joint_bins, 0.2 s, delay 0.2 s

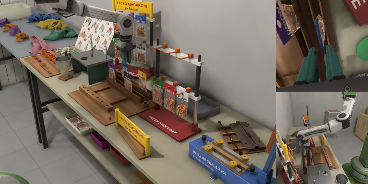R joints -73 69 105 74 -73 -71 77, 768 250 151, 0 0 -100, 99 10 0, 18. Torso joints 592. Base. Camera 41 -1386 882, 39 80 -46, 90 -44 -2

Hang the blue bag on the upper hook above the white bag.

129 127 128 126 129 129 129 48 128 128 128 128
